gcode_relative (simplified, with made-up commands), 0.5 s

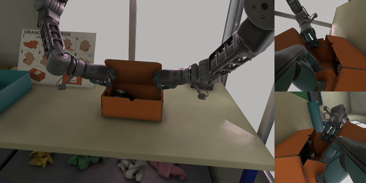R 150 -126 131, 12 71 -69, -88 40 25, 0, tips 10 32 123, 21 45 124, 4 47 124, -12 58 121. L -22 -5 128, 62 37 -69, -70 66 -26, 0, tips 13 -34 123, 22 -47 124, 5 -48 124, -12 -60 121. Base. Camera -333 -773 495, 45 78 -43, 87 -49 4

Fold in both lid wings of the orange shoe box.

T1 G91 G1 X0.1 Y-1.3 Z-2.1 A-0.1 B-0.6 C0.0 S0.0
T1 M100 (thumb) 1.5 -0.5 0.0
T1 M100 (middle) -0.1 -0.9 -0.5
T2 G91 G1 X-1.4 Y-0.1 Z-1.4 A0.9 B-0.3 C-0.3 S0.0
T2 M100 (thumb) 1.5 0.3 0.1
